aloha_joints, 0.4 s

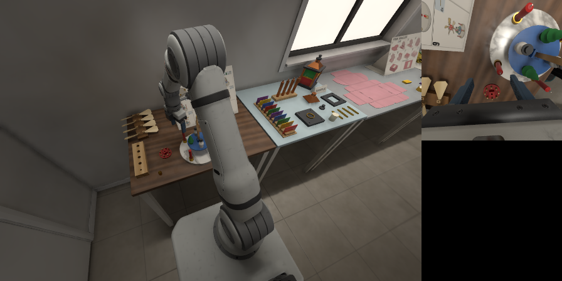R joints -8 32 102 -1 46 -107, 592 75 137, 0 -1 -100, -90 -44 1, 74. Torso joints 522. Base. Camera -5 123 728, 59 -22 -78, -36 -93 0
[-0.143, 0.564, 1.773, -0.012, 0.809, -1.873, 0.67, 0.522, 0.000, 0.000, 0.000]

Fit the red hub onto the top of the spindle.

[-0.313, 0.639, 1.853, -0.003, 0.652, -1.687, 0.67, 0.522, 0.000, 0.000, 0.000]
